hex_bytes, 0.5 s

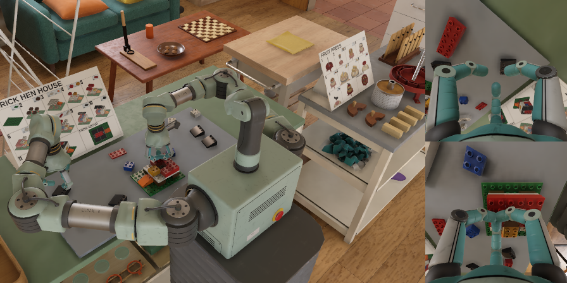R -142 1057 1123, 3 100 4, 21 3 -98, 0, tips 0 -6 132, 6 3 132, -4 3 132. L -447 1015 938, 1 100 0, -95 1 -31, 32, tips 0 24 132, 21 -12 132, -20 -12 132. Base. Camera 1965, 4 65 76, 100 -6 0

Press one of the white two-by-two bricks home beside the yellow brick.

80480C79A800800800FFF8007A084587483E85E78C84B86C8057FB7FB800800800C69800800800800800800800800800800800800
